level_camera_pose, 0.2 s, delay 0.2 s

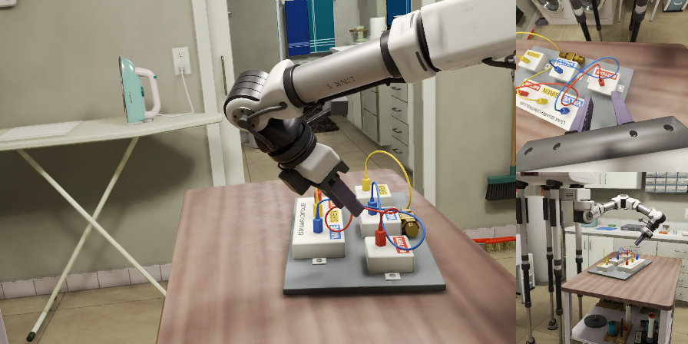R 109 289 797, 56 78 26, 41 0 -91, 33. Base. Camera 420, -2 27 96, 100 9 0
R527572449556578526541500409033 B500500500

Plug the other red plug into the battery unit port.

R525561449543588520541501409033
